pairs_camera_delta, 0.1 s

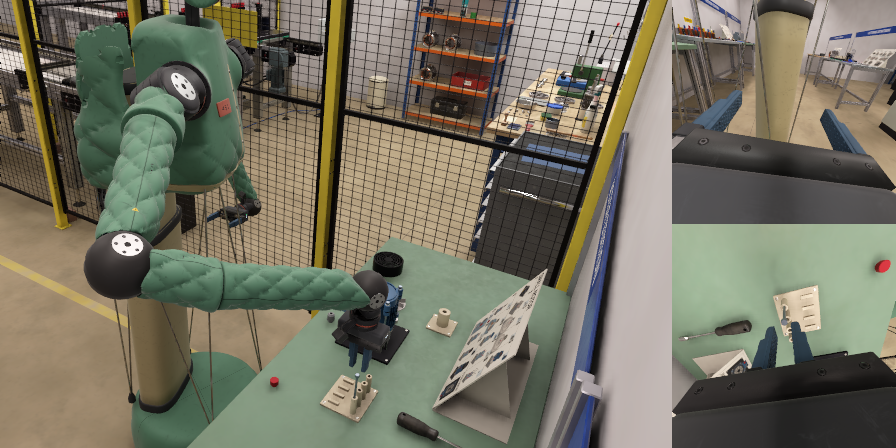R 54 327 1230, -7 88 47, -87 -28 40, 21. L -478 -7 2137, -51 34 -79, -86 -20 47, 110. Base. Camera 1036, 7 -88 -47

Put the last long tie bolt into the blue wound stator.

R: position x=-2 y=+11 z=+6 | L: position x=+0 y=+0 z=+0 rotation rx=-0.1 ry=+0.0 rz=+0.0 | base forward=+0 left=+0 turn_left=+0.0
